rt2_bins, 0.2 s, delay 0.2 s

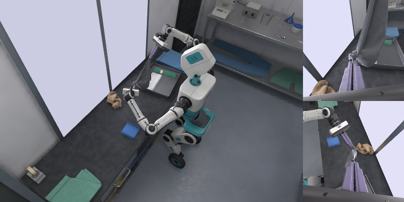R 466 84 500, 18 52 -84, 94 -33 0, 2. L 509 261 270, 44 -77 -47, -87 -50 0, 2. Base. Camera -290 1231 1639, 33 -53 -78, -81 -58 6

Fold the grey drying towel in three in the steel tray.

0 128 128 128 128 128 128 253 133 115 118 126 128 132 250 128 128 128
